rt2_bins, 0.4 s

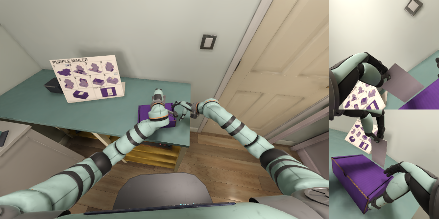R 475 -96 116, -2 52 -86, 91 37 20, 80, tips 12 -7 104, 18 86 105, 4 86 105. L 530 4 200, 67 5 -74, -74 -5 -67, 0, tips 13 -35 102, 17 -41 104, 3 -42 104. Base. Head -3 49. Camera 89 -5 623, 63 -3 -77, -5 -100 0

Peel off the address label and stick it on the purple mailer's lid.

0 128 133 121 128 128 128 0 128 128 128 128 128 128 128 128 128 132 130 113 130 126 131 255 128 128 128 128 128 128 128 128 128 128 128 128 128 128
